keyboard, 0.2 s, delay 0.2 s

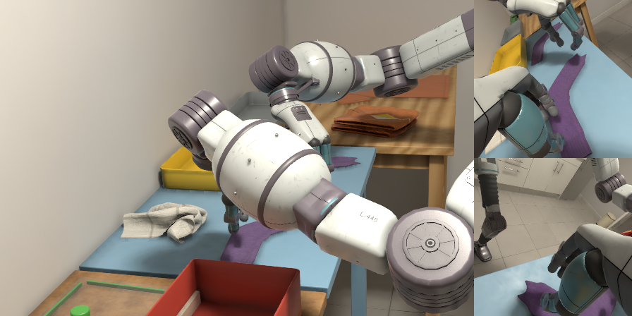R 124 555 1429, 1 100 0, 39 -1 -92, 39, tips 21 28 153, 30 87 155, 6 87 154. L -37 556 1253, 0 100 -2, -21 -2 -98, 32, tips 21 -32 153, 30 -84 155, 6 -84 154. Base. Camera 645, -2 33 94, 100 6 0

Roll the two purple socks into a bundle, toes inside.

R> a1 f8 z4 thumb 0 -2 0 index 0 2 0 middle 0 2 0 L> f9 s1 z4 thumb 0 2 0 index 0 -2 0 middle 0 -2 0
